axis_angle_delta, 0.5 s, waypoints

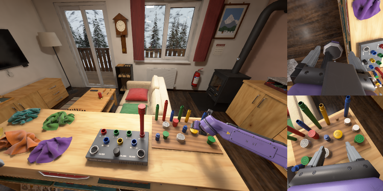R 447 -481 186, 49 -35 -80, -58 -81 0, 66. L 381 464 331, 0 0 -100, 72 -69 0, 94. Base. Camera 136 -23 711, 81 -22 -54, -26 -97 0

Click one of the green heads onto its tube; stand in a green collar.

right position: -3.3 -13.6 -9.7; rotation: 0.00 0.01 -1.00 11.3
left position: 0.0 0.0 0.0
base: 0.0 0.0 0.0
